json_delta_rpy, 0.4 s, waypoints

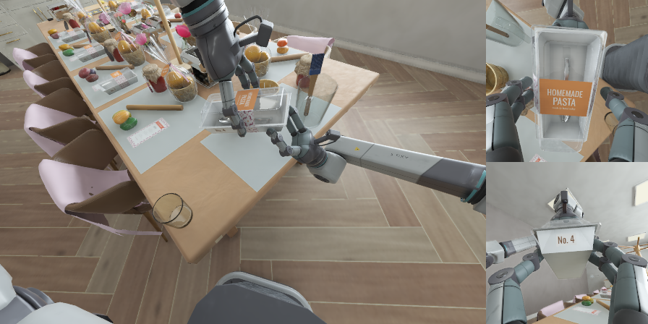R 554 49 958, -4 68 73, 100 4 2, 66, tips 0 -42 145, 12 43 147, -12 39 147. L 550 110 987, 6 -27 -96, -100 -4 -5, 104, tips 0 61 146, 12 -60 147, -12 -59 147. Camera 274 24 1212, 51 22 -83, 25 -96 -10

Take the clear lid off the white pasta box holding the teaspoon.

{"right": {"position": {"x": 0.0, "y": -0.1, "z": 0.2}, "rotation": {"roll": 0.1, "pitch": 0.0, "yaw": 0.0}, "grip": 0.40, "thumb": {"thumb_x": 0.0, "thumb_y": 19.0, "thumb_z": -3.0}, "index": {"index_x": 0.0, "index_y": -14.5, "index_z": -1.2}, "middle": {"middle_x": 0.0, "middle_y": -16.6, "middle_z": -2.0}}, "left": {"position": {"x": -0.1, "y": 3.9, "z": 0.4}, "rotation": {"roll": -0.4, "pitch": 0.1, "yaw": 0.0}, "grip": 0.83, "thumb": {"thumb_x": 0.0, "thumb_y": 0.1, "thumb_z": 0.0}, "index": {"index_x": 0.0, "index_y": -0.4, "index_z": -0.1}, "middle": {"middle_x": 0.0, "middle_y": -0.4, "middle_z": -0.1}}}
